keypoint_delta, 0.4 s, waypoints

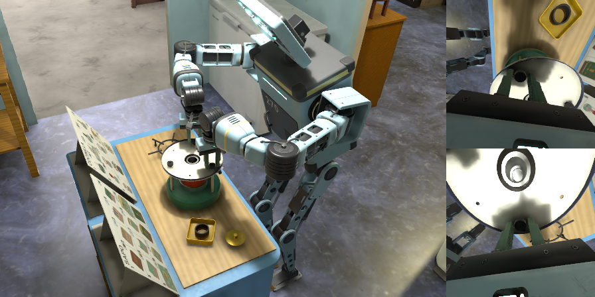R -91 1041 1295, 0 100 0, -99 0 -10, 31. L -19 1042 1154, 0 100 0, -94 0 -35, 31. Base. Camera 1247, 1 64 77, 100 -2 0

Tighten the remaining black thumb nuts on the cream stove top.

R500500500478500538523500463 L501500499531500470468500532 B500500500
